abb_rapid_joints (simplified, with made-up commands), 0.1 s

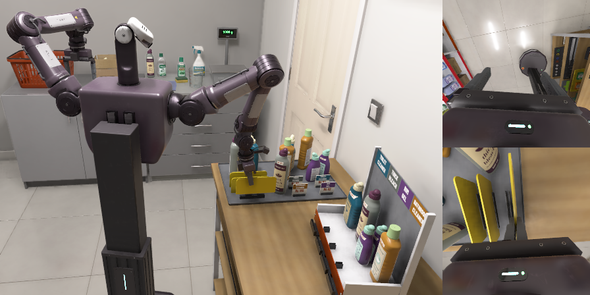R joints -3 124 -51 135 -31 -18 13, 219 -457 106, 5 -21 -98, -97 -24 0, 3. L joints -5 145 18 100 -84 55 115, 414 358 477, 0 0 -100, 0 -100 0, 110. Torso joints 923. Base. Camera -1140 -447 959, 89 8 -45, 11 -99 3
T_ROB_R: MoveAbsJ [-3.3,123.5,-51.4,135.3,-31.1,-18.0,12.7], v10, fine, tool0;
T_ROB_R: g_MoveTo 2.7;
T_ROB_L: MoveAbsJ [-5.5,144.9,18.0,100.1,-84.1,54.8,115.3], v10, fine, tool0;
T_ROB_L: g_MoveTo 110.0;
Set_torso [922.7];
Set_base [0.0,0.0,0.0];

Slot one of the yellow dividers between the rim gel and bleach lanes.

T_ROB_R: MoveAbsJ [-0.7,130.3,-64.4,135.5,-19.7,-14.8,5.6], v600, fine, tool0;
T_ROB_R: g_MoveTo 0.2;
Set_base [0.0,-0.2,0.0];
